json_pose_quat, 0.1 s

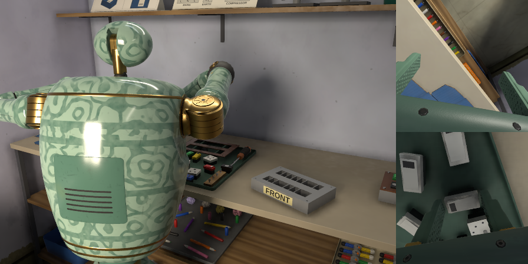R 498 -22 37, 0 0 -100, 57 82 0, 51. L 438 351 126, -1 0 -100, -37 93 0, 110. Base. Camera -815 -396 595, 93 18 -31, 18 -98 -2
{"right": {"position": [0.498, -0.022, 0.037], "rotation": [0.000, -0.296, -0.955, -0.001], "gripper": 0.051}, "left": {"position": [0.438, 0.351, 0.126], "rotation": [0.003, 0.189, -0.982, 0.001], "gripper": 0.110}, "base": [0.000, 0.000, 0.000]}

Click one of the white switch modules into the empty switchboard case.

{"right": {"gripper": 0.035}, "left": {"position": [0.438, 0.351, 0.125]}}
